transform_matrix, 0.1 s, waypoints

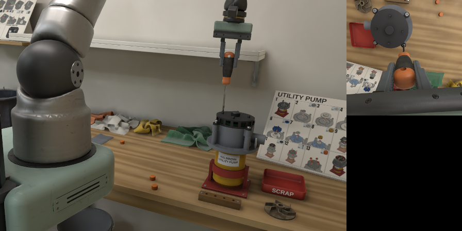R 562 -158 387, 0 1 -100, -36 93 1, 31. Base. Camera -325 -480 448, 84 48 -25, 51 -86 7
matrix: -0.933 -0.359 -0.003 0.562 -0.359 0.933 0.013 -0.158 -0.002 0.013 -1.000 0.387; gripper: 0.031
base: 0.000 0.000 0.000

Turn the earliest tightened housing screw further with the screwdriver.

matrix: -0.902 -0.432 -0.009 0.562 -0.432 0.902 0.013 -0.158 0.003 0.015 -1.000 0.397; gripper: 0.022
